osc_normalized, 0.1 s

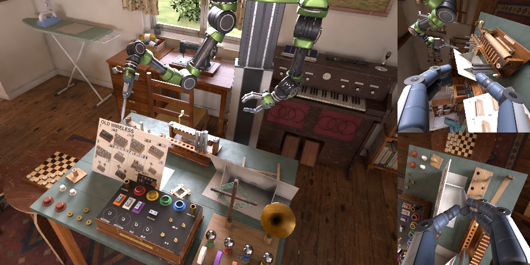R 410 -660 386, 14 -24 -96, -98 -15 -11, 9, tips 0 -14 144, 12 13 146, -12 11 146. L 317 -39 355, 13 -95 -27, -7 27 -96, 44, tips 0 31 145, 12 -31 147, -12 -30 147. Base. Camera 1523 -111 1133, -76 -11 -64, -17 99 3

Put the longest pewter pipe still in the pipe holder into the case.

[0.022, 0.163, 0.028, 0.005, -0.022, -0.002, 1.00, 0.000, 0.000, 0.000, 0.000, 0.000, 0.000, 0.000, 0.000, 0.000, 0.000, 0.000, 0.000, 0.000, 0.000, 0.000, 0.30, 0.000, 0.000, 0.000, 0.000, 0.000, 0.000, 0.000, 0.000, 0.000, 0.000, 0.000, 0.000]
